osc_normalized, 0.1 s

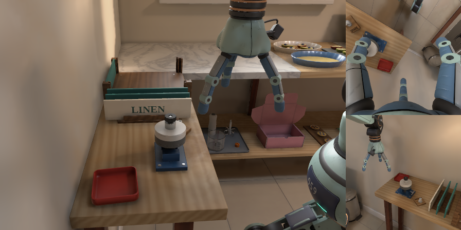R 336 80 230, 0 0 -100, 0 100 0, 142, tips 0 -82 147, 71 41 147, -71 41 147. Base. Camera 502 572 456, -8 -88 -47, -100 8 1

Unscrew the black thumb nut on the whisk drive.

[0.029, -0.034, -0.012, 0.000, 0.000, -0.138, -0.96, 0.000, 0.044, 0.000, -0.037, -0.019, 0.000, 0.037, -0.019, 0.000, 0.000, 0.000, 0.000]
